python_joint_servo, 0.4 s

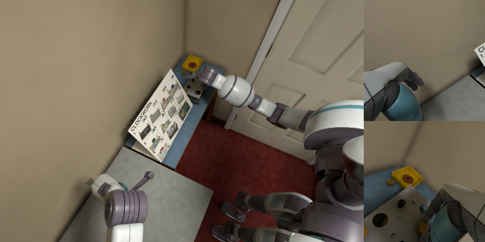R joints 20 33 -1 105 -4 -104 73, 590 -533 890, 0 -2 -100, 24 -97 2, 7, tips 12 41 151, 23 81 155, 9 56 78. L joints 81 66 -67 128 55 -80 61, 595 249 1149, 0 0 -100, -100 0 0, 119, tips 21 14 152, 30 -130 154, 6 -130 154. Torso joints 553. Base. Camera 347 257 1897, 21 -43 -88, -88 -47 2
right.servo_j([0.357, 0.577, -0.024, 1.827, -0.071, -1.823, 1.274])
right.gripper.move(0.007)
right.move_thumb(0.012, 0.041, 0.151)
right.move_index(0.023, 0.081, 0.155)
right.move_middle(0.009, 0.056, 0.078)
left.servo_j([1.422, 1.147, -1.176, 2.242, 0.958, -1.404, 1.068])
left.gripper.move(0.119)
left.move_thumb(0.021, 0.014, 0.152)
left.move_index(0.030, -0.130, 0.154)
left.move_middle(0.006, -0.130, 0.154)
torso.move(0.553)
base.move(0.000, 0.000, 0.000)

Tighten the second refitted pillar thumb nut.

right.servo_j([0.396, 0.620, -0.009, 1.854, 0.000, -1.814, 1.164])
right.gripper.move(0.009)
right.move_thumb(0.015, 0.038, 0.152)
right.move_index(0.023, 0.079, 0.154)
right.move_middle(0.009, 0.056, 0.082)
left.servo_j([1.422, 1.146, -1.176, 2.242, 0.957, -1.405, 1.068])
left.move_thumb(0.021, 0.013, 0.152)
